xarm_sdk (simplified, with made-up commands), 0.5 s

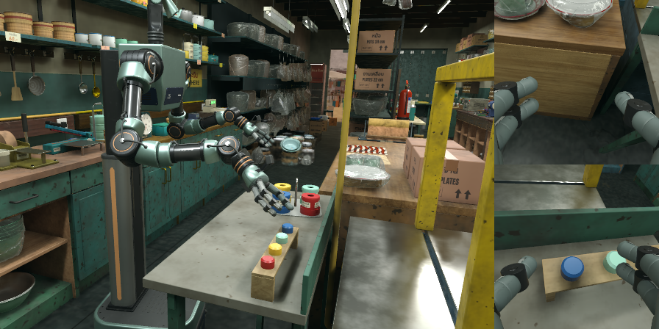R 592 -534 127, 70 -45 -56, -40 -89 21, 79, tips 0 -48 146, 12 47 147, -12 47 146. L 514 269 166, 81 -12 -57, -14 -99 0, 76, tips 0 47 145, 12 -46 147, -12 -46 147. Base. Camera 589 -1471 461, -10 97 -23, 99 11 3
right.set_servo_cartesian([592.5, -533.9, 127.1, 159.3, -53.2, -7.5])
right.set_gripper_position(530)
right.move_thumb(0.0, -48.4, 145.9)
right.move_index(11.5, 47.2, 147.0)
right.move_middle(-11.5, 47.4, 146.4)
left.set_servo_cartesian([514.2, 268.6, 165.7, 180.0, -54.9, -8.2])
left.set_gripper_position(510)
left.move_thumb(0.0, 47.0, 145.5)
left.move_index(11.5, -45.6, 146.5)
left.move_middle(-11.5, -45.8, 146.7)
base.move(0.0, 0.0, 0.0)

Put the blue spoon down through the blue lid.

right.set_servo_cartesian([610.4, -544.7, 83.1, 159.8, -52.7, -7.9])
right.set_gripper_position(235)
right.move_thumb(0.0, -25.7, 145.7)
right.move_index(11.5, 24.4, 146.3)
right.move_middle(-11.5, 24.0, 146.5)
left.set_servo_cartesian([514.6, 268.5, 165.5, 179.9, -54.9, -8.1])
left.set_gripper_position(513)
left.move_thumb(0.0, 47.3, 145.5)
left.move_index(11.5, -45.9, 146.5)
left.move_middle(-11.5, -45.9, 146.5)
base.move(-0.1, 0.1, 0.0)
